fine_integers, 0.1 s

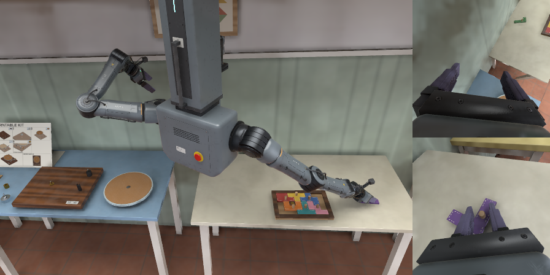R 616 -651 33, 68 -39 -62, -49 -87 0, 36. L 241 522 600, 61 -19 -77, -60 -75 -29, 94. Base. Camera -918 -750 1333, 66 51 -55, 58 -81 -6
61635,-65091,3254,25520,-6767,12436,3574,24110,52163,60026,-26853,10950,-10465,9400,0,0,0

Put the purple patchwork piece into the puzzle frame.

61621,-65086,3247,25461,-6871,12403,0,24111,52161,60026,-26853,10951,-10469,9400,-1,0,-3
